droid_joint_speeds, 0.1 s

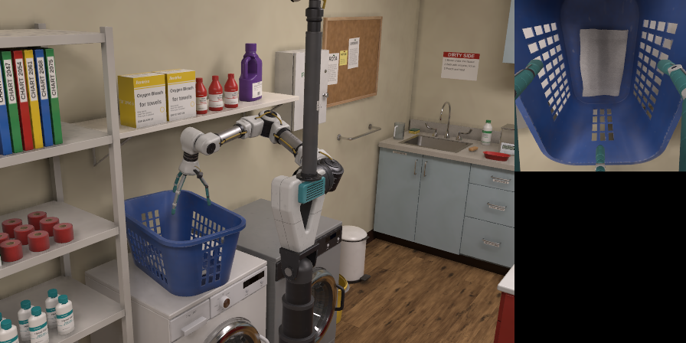R joints 112 17 -97 109 96 -87 45, 540 54 1190, 23 -6 -97, 68 72 12, 175, tips 0 -97 199, 84 49 200, -84 48 200. Torso joints 462. Base. Camera -1010 1506 1971, 60 -74 -29, -78 -63 1

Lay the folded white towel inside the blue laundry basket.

done
